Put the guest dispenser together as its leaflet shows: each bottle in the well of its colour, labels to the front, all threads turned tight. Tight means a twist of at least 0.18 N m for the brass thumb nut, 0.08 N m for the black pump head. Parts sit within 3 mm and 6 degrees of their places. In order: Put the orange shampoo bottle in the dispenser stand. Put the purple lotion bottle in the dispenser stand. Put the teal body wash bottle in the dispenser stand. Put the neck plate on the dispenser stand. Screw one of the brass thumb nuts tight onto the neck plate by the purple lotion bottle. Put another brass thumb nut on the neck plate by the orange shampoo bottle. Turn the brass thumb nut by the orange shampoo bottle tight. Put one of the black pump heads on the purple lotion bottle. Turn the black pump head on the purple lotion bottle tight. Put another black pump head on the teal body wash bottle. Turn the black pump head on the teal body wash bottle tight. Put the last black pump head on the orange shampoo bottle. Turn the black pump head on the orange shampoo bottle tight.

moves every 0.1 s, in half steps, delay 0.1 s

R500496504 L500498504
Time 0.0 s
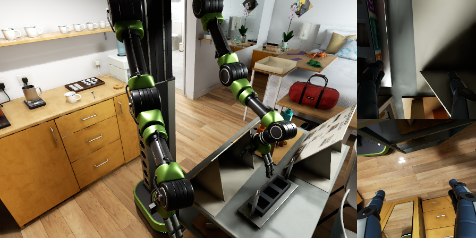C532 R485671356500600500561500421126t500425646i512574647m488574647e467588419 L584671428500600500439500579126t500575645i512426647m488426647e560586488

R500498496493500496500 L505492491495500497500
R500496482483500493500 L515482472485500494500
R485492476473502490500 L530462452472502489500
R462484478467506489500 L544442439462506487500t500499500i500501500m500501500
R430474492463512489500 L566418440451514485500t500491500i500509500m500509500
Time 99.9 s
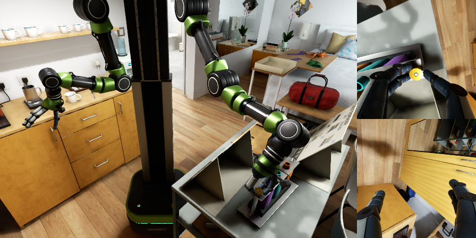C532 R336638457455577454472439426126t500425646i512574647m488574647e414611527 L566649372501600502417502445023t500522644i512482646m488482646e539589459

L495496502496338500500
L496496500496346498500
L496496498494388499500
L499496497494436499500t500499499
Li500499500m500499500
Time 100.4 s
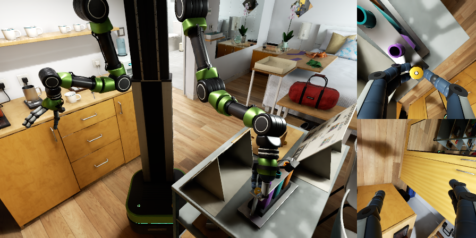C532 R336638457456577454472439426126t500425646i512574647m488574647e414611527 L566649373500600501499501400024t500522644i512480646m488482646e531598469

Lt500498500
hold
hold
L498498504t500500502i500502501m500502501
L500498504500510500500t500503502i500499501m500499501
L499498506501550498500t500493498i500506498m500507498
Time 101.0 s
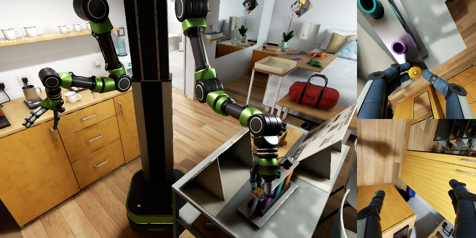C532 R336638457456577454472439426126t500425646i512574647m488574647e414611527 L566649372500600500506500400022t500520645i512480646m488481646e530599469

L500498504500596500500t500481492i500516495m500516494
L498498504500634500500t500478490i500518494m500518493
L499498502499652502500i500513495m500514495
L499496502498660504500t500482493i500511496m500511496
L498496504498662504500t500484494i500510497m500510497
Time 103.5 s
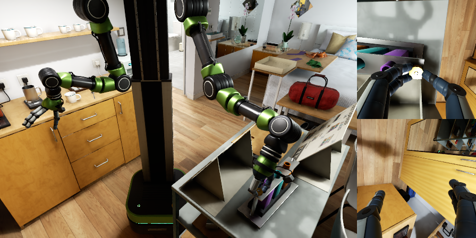C532 R336638457456577454472439426126t500425646i512574647m488574647e414611527 L566649373503600501412503453016t500519644i512485645m488486645e541585455

L497496501499566506500t500496499i500503499m500503499
L497496501500472504500t500501500i500499500m500499500
L497496501499396502500t500502500i500498500m500498500
L497498501500358500500t500502500i500498500
L496496503497344501500i500498500
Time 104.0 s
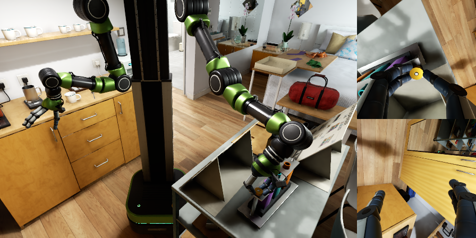C532 R336638457456577454472439426126t500425646i512574647m488574647e414611527 L566649373502600501407502463021t500522644i512483645m488483646e541586457

L496496503497340501500
L495496502496338500500
L496496500496346500500t500499502i500501502m500498501
L496496498494388499500t500502501i500498501m500498501
L498496499494446499500t500491497i500506498m500506498
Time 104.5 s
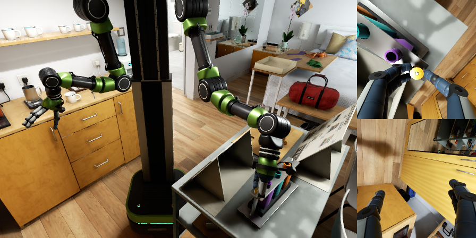C532 R336638457456577454472439426126t500425646i512574647m488574647e414611527 L566649373500600502488502401024t500523645i512482646m488482646e531598468

L497498501498524499500t500479491i500515494m500517494
L498500504500588500500t500475489i500519492m500521492
L499498502500632500500t500479491i500517494m500517494
L499496502499652502500t500481492i500515494m500515494
L499496502498660504500t500482493i500514495m500513495
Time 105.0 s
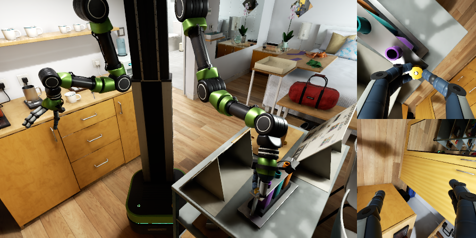C532 R336638457456577454472439426126t500425646i512574647m488574647e414611527 L566649373501600502458502409016t500518643i512484645m488486645e536594464

L497496501498662504500t500483494i500513496m500512496
L497496501498662504500t500484494i500512496
L496496503499654506500t500485495m500511496
L496496503499614506500t500486495i500511496
Lt500487495m500511496
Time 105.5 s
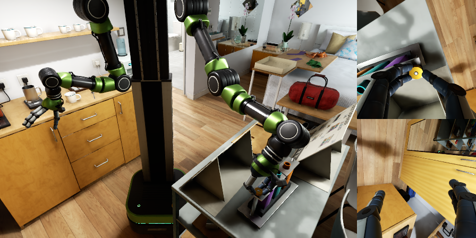C532 R336638457456577454472439426126t500425646i512574647m488574647e414611527 L566649373502600500400502493017t500519644i512484646m488485646e544576448

L496496503501530503500i500510496m500510496
Lt500488496
Lm500509497
hold
Lt500491497i500507498m500507498
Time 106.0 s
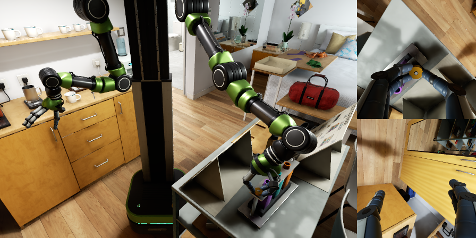C532 R336638457456577454472439426126t500425646i512574647m488574647e414611527 L566649373501600500401501513017t500519644i512484646m488485646e545573446

Lt500497499i500503499m500503499
Lt500501500i500499500m500499500
Lt500502500i500498500m500498500
Lt500503500i500498500m500498500
Lt500502500
L497498501500492500500t500501500
L497498501500450500500t500498500
L499498502500404500500m500501499
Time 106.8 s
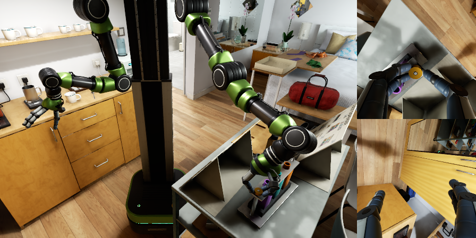C532 R336638457456577454472439426126t500425646i512574647m488574647e414611527 L566649373501600501400501507024t500522644i512481646m488481646e545574447

L499500502498366499500m500501499
L498498504498348499500
L496496503497342501500
L496496503497340501500
L495496502496338500500
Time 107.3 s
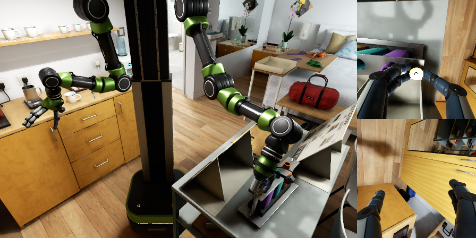C532 R336638457456577454472439426126t500425646i512574647m488574647e414611527 L566649373501600502440502420023t500521644i512481646m488482645e537593463

L497498501496346500500t500502501i500502501m500501501
L498496499496388500500t500495499i500504499m500503500
L498496499496446500500t500485495i500511496m500510497
L497498501498524499500t500475489i500518492m500518493
L496498503500588500500t500483493i500514495m500513495
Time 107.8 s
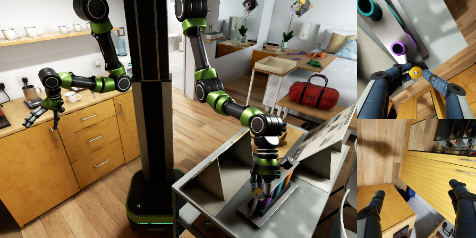C532 R336638457456577454472439426126t500425646i512574647m488574647e414611527 L566649373500600501499501400017t500518644i512483645m488485645e531598469

L498498504500632500500t500489496i500510497m500508498
L498496504499652502500t500488495i500511496m500508497
L498496504498660504500
L496496503498662504500t500488496
L497496501499662506500
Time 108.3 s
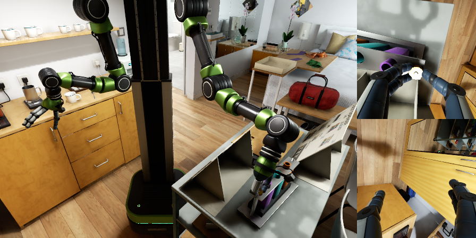C532 R336638457456577454472439426126t500425646i512574647m488574647e414611527 L566650373502600502417503444017t500518644i512484645m488485645e539589459

L496496503499648506500t500491497i500508498m500506498
L497496501499566506500t500497499i500502499m500502499
L497496501498472504500t500501500i500499500m500499500
L497498501499396502500t500502500i500498500m500498500
L497496501500358500500t500502500i500497500m500498500
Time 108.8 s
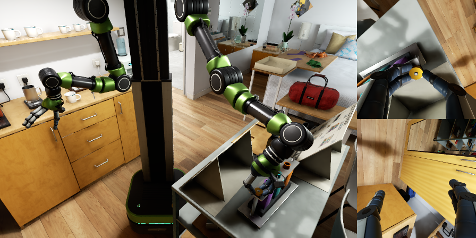C532 R336638457456577454472439426126t500425646i512574647m488574647e414611527 L566650373502600501404502473021t500521644i512483646m488483645e542583453

L496496503499344502500i500498500
L496496503497340501500
L496496503496338500500
L496496500496346500500t500499501i500502501m500501501
L496496498494388499500t500498500i500502500m500501500
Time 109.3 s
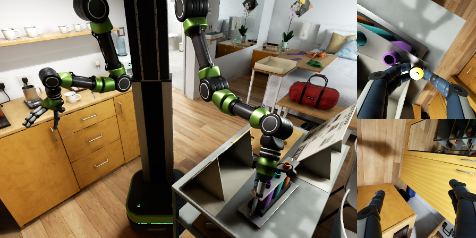C532 R336638457456577454472439426126t500425646i512574647m488574647e414611527 L566649373500600503479503402024t500522644i512481646m488482646e533597467

L498496499494444499500t500487496i500510497m500509497
L497498501498524499500t500478490i500517493m500517493
L496498503500588500500t500483492i500514494m500514495
L498498504500632500500t500485495i500513496m500511497
L498496504499652502500t500487495i500512496m500509497
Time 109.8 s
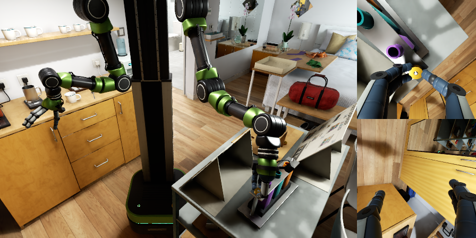C532 R336638457456577454472439426126t500425646i512574647m488574647e414611527 L566650373501600502468502405016t500518643i512484645m488485645e534596466

L498496504498660504500t500485495i500513496m500511497
L497496501498662504500t500483493i500513495m500511496
L497496501499662506500
L496496503499646506500t500488496i500510497m500509497
L497496501500566504500t500496499i500503499m500503499
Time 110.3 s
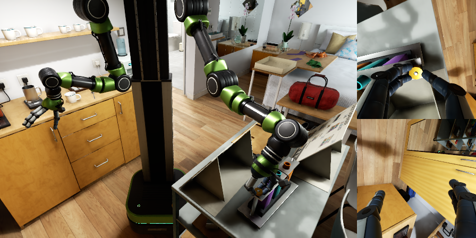C532 R336638457456577454472439426126t500425646i512574647m488574647e414611527 L566650373502600501401502483016t500518643i512484646m488485645e543580451

L497496501498472504500t500501500i500499500m500499500
L497498501499396502500t500502500i500498500m500498500
L497498501499358502500t500502500i500497500m500498500
L496496503499344502500i500498500
L496496503497340501500
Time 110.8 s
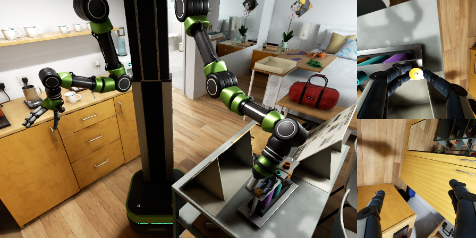C532 R336638457455577454472439426126t500425646i512574647m488574647e414611527 L566650373501600502424502436023t500522644i512481646m488481646e539590460

L495496502496338500500
L496496500496346498500
L496496498494388499500
L499496497494436499500
hold
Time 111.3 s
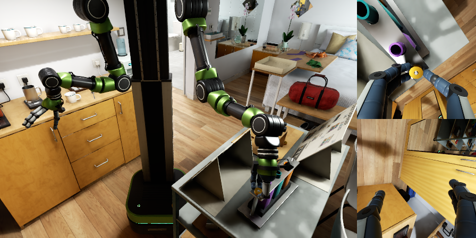C532 R336638457456577454472439426126t500425646i512574647m488574647e414611527 L566649372500600501503501400023t500522644i512481646m488482646e531598469

Lt500498500
hold
hold
L498498504t500499502i500498501m500498501
L500498504503510499500t500498500i500502500m500502500
L500498504503550499500t500488496i500511497m500510497
